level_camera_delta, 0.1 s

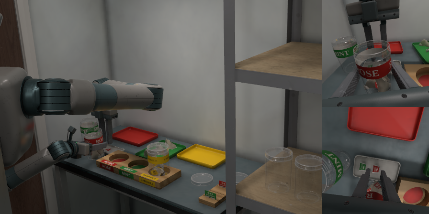R -294 806 1976, 0 100 0, 78 0 -63, 29. L -338 800 1924, 44 27 86, 89 0 -46, 79. Base. Camera 871, -2 32 95, 100 6 0

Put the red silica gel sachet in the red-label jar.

R502530500500502499500 L500501500500500500486 B500500500
